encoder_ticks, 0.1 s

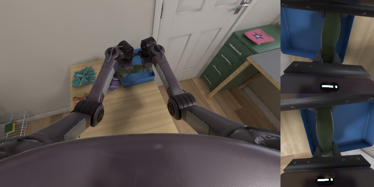R joints 41 -10 -10 53 -15 -85 -75, 661 -50 859, 16 8 -98, 96 24 17, 29. L joints 39 -6 -15 59 -35 -88 -26, 636 55 858, 18 0 -98, -96 -24 -17, 29. Torso joints 761. Base. Camera 124 -3 1454, 48 -2 -87, -4 -100 0
2518,1936,1937,2655,1873,1079,1195,29,2487,1978,1882,2723,1655,1049,1753,29,761,0,0,2048

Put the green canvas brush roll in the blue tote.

2533,1936,1940,2630,1871,1088,1190,28,2498,1979,1878,2708,1660,1059,1751,28,761,0,0,2048
